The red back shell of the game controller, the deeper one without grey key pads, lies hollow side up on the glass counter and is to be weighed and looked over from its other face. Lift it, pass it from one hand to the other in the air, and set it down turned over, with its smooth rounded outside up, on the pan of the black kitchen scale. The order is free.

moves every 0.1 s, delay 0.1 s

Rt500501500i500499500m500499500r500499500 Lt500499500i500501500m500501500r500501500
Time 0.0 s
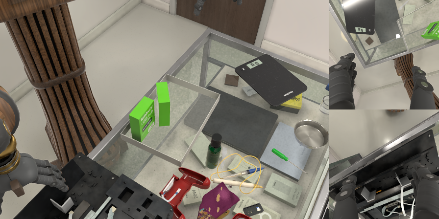C551 R421675332500600500586500551126t500425645i523574647m500574647r477574647e380644402 L540647478500600500414500449126t500576645i523426647m500426647r477426647e522567560

R501498500500503500500t500509500i500491500m500491500r500491500 L500500498499498501500t500491500i500509500m500509500r500509500
R503496499499507499500t500512500i500488500m500488500r500488500 L500501496496494504500t500488500i500512500m500512500r500512500
R506493498498514498500t500511500i500489500m500489500r500489500 L501502491492487508500t500489500i500511500m500511500r500511500
R510489497498522497500t500509499i500497499m500497499r500497499 L502503485488480513500t500491500i500511500m500511500r500511500
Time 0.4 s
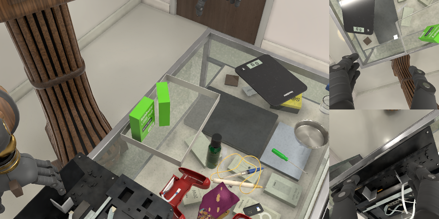C551 R422674331501600499590500544113t500434646i523564647m500564647r477564647e380644402 L540647477496600496418494444113t500567645i523436647m500436647r477436647e523569560

R514484495497530496500t500505499i500496499m500496499r500496499 L503503479485475518500t500493500i500511500m500511500r500511500
R516482494496535495500t500499500 L503504473483470522500t500494500i500511500m500511500r500511500
R516481494497538495500t500499500i500497500m500497500r500497500 L504504470482468525500t500494500i500511500m500511500r500511500
R516480494497539494500 L504504469483469526500t500493500i500511500m500511500r500511500
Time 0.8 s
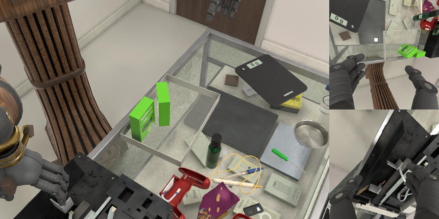C551 R428667329505600493600495499103t500438645i523559646m500559646r477559646e383641401 L541649466475591467453459422092t500559646i523448647m500448647r477448647e524581564

R516481495497539494500t500505501i500497501m500497501r500497501 L504504468483470527500t500492499i500511500m500511500r500511500e499550504
R516481495497538493500t500503499i500500501m500500501r500500501 L505504467484470528500t500491499i500510500m500510500r500510500
R516481494497538493500t500504500i500498500m500498500r500498500 L505504466484471529500t500490500i500505500m500505500r500505500
R516481495497539493500t500500499i500501500m500501500r500501500 L505505466484472530500t500490500i500504500m500504500r500504500
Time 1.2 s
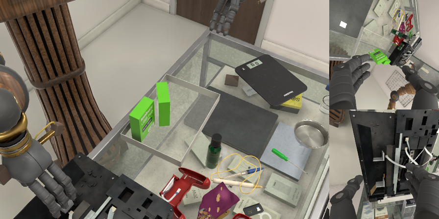C551 R437658326508598484577483438099t500441645i523557647m500557647r477557647e389635401 L543650449465561429521431430070t500549645i523461647m500461647r477461647e523610566

R516480495497539492500 L506505467485473531500t500490500
R515481496497538492500 L506504467485475531500t500498500i500503500m500503500r500503500
R514480496497538492500 L506504467484476531500t500487499i500509499m500509499r500509499
R514481497497538492500 L505504467484477532500t500498500i500501500m500501500r500501500
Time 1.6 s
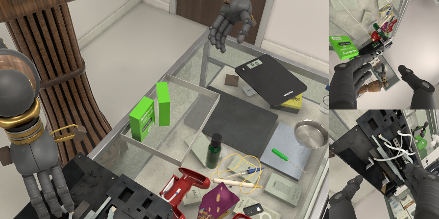C551 R443651324508597476535474410100t500440645i523558647m500558647r477558647e392631402 L546652436474531409568439459061t500542645i523464647m500464647r477464647e519628564

R514480498497538491500 L505503468484478532500t500487498i500505499m500505499r500505499
R513480498496538491500 L505502468483479531500t500501500i500496500m500496500r500496500
R512480499496538491500 L505502469483480531500
R511480501496538490500 L504502470483481532500
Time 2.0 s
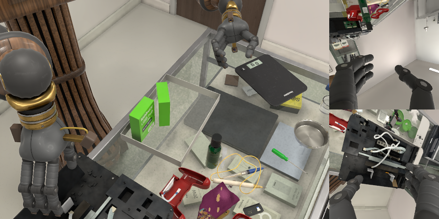C551 R449642323503594467477469408100t500440645i523558647m500558647r477558647e398624403 L549652422498499400597476498051t500535645i523466646m500466646r477466646e508652555

R511479502497538490500 L504501470482482532500
R509479503497537490500 L504501470482482532500
R508478505497537489500 L504501471483482533500i500499500m500499500r500499500
R507478507497538489500 L503500472482482533500
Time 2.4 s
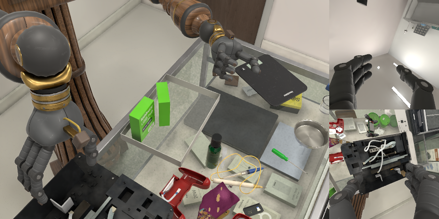C551 R454632324497593462422474443100t500440645i523558647m500558647r477558647e403613404 L552653407535479409590535527057t500538645i523464646m500464646r477464646e488674533

R505477508497538489500 L503499472482483533500
R504478509497537489500 L503500471482483534500
R504478509496537489500 L502500470483483535500
R504477510496537489500 L501499470483483536500
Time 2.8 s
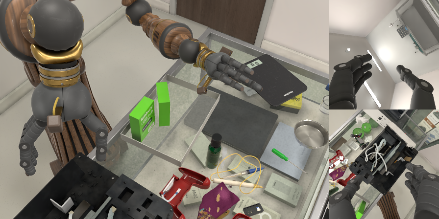C551 R456623327491592461402486489100t500440645i523558647m500558647r477558647e406606405 L554653396564481425557576530057t500538645i523463646m500463646r477463646e475679515

R503479510496534490500 L499499470482482536500
R503481509496530491500 L497499470482482536500
R502486507497524493500 L494499469482482535500
R501491504498516495500 L492498470481481535500
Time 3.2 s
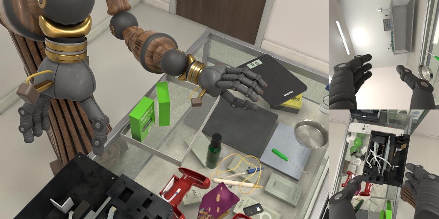C551 R457615331485591461407501537100t500440645i523558647m500558647r477558647e408597407 L554653383585505447502599513057t500538645i523463646m500463646r477463646e464675488

R500495502499508497500 L488498470480479534500
L485498471480478532500
L480498473480477530500
L476497475479476528500
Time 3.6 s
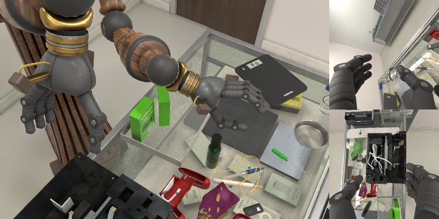C551 R457613332485591462412505547100t500440645i523558647m500558647r477558647e408594407 L547653369587540472453583471057t500538645i523463646m500463646r477463646e462653460

L471497477478475525500
L468498478477474522500
L465498480477474519500
L463498482477474517500
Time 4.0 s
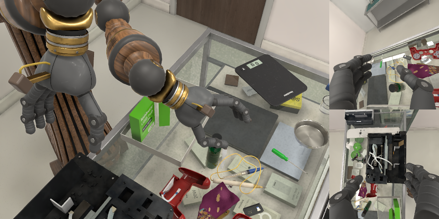C551 R457613332485591462412505547100t500440645i523558647m500558647r477558647e408594407 L533653359578561487450548428057t500538645i523463646m500463646r477463646e461633447

L464498485479476515500
L468498488482478513500
L475499492486483509500
L484499496490489506500
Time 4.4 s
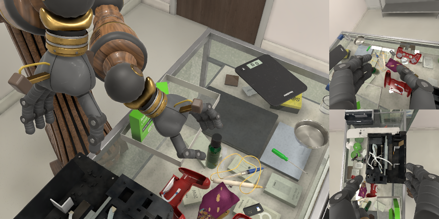C551 R457613332485591462412505547100t500440645i523558647m500558647r477558647e408594407 L520652354570571492470520407057t500538645i523463646m500463646r477463646e460620442

L491500498494494504500
hold
hold
hold
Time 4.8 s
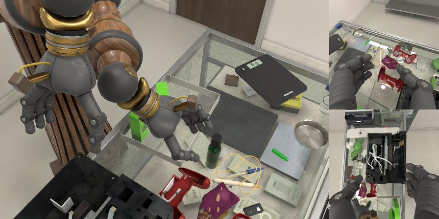C551 R457613332485591462412505547100t500440645i523558647m500558647r477558647e408594407 L517653353568573493476512404057t500538645i523463646m500463646r477463646e459616441

R499501501 L500501500
R499506501e500507500 L500506500e500504500
R500513501e500512500 L500512500e500512500
R500519500e500518500 L500518500e500519500
R500523500e500523500 L500523500e500521500
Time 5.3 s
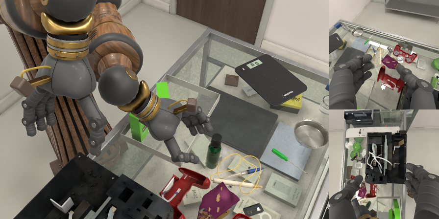C551 R457617332485591462412505547100t500440645i523558647m500558647r477558647e408600407 L517657353568573492476512404057t500538645i523463646m500463646r477463646e459620441

R500523500e500523500 L500523500e500520500
R500522501e500521500 L500521501e500519500
R500517501e500517500 L500516501e500517500
R499514501e500515500 L499515501e501516499
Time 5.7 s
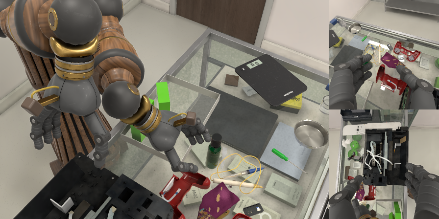C551 R457627332484591462412504547100t500440645i523558647m500558647r477558647e408609407 L517667353568573493476512404057t500538645i523463646m500463646r477463646e459629441

R499513501e500514500 L499514500e500516499
R500517500e500517500 L500517500e500518500
R500518500e500518500 L500518500e500518500
R500518500e500518500 L500517500e500517500
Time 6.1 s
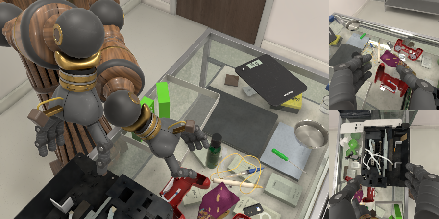C551 R457633332485591462412505547100t500440645i523558647m500558647r477558647e408615407 L517673353568573492476512404057t500538645i523463646m500463646r477463646e459634441

R500516501e500517500 L500516500e500517500
R499516501e500517500 L500517501e500518500
R499516501e500516500 L500516501e500517500
R500516500e500516500 L499515500e500516500
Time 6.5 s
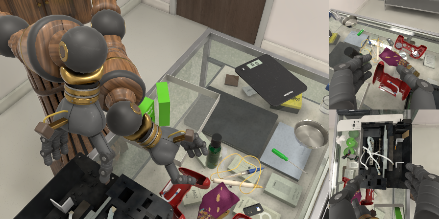C551 R457641332485591462412505547100t500440645i523558647m500558647r477558647e408623407 L517681353568573493476512404057t500538645i523463646m500463646r477463646e459642441

R500517500e500517500 L499517500e500517500
R500516500e500517500 L500517500e500517500
R500517501e500517500 L500516501e500518500
R500514501e500515500 L500513501e500516500
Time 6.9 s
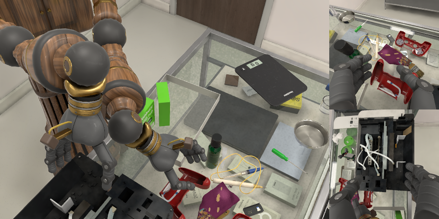C551 R457649332485591462412505547100t500440645i523558647m500558647r477558647e408630407 L517688353568573493476512404057t500538645i523463646m500463646r477463646e459649441

R499509501e499509499 L500509500e500514499
hold
L499500501
hold
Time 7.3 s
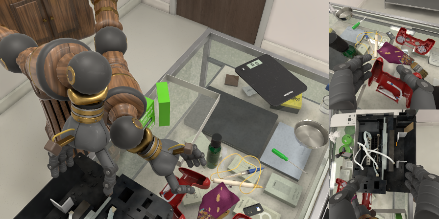C551 R457653332484591462412504547100t500440645i523558647m500558647r477558647e408635407 L517693353568573493476512404057t500538645i523463646m500463646r477463646e459655441

hold
hold
L503503502501500501500t500499500
L506507504501500502500t500491499i500504500m500504500r500504500
